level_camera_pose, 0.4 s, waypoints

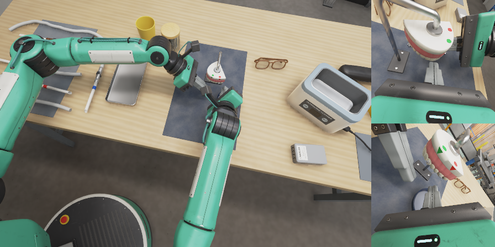R 150 601 365, 18 50 85, 61 -73 30, 0. L 84 600 369, 75 61 -25, -20 -16 -97, 0. Camera 1461, 2 93 37, 100 -2 0
R537650341518550585561427530000 L521650342575561475480484403000

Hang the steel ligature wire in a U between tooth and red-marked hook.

R535651341513552584569434530000 L523651342579555474479485403000
